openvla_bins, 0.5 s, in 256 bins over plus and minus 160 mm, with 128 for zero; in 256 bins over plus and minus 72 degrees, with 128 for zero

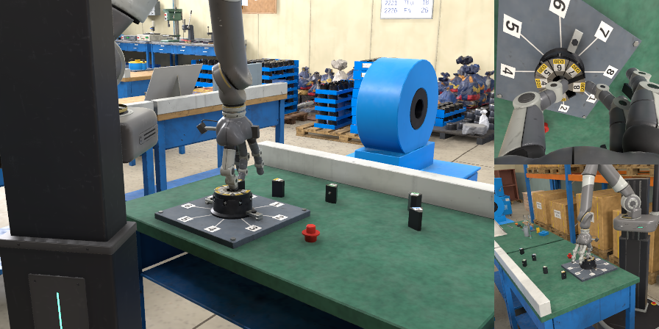R -26 40 1438, 4 94 34, 36 -33 87, 26, tips 0 -26 176, 30 96 176, 0 24 177, -30 96 176. Base. Camera 512, -1 -96 -26

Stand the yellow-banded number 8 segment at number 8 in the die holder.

128 137 130 128 128 128 20 128 128 128 128 128 128 128 128 128 128 128 128 128 128 128
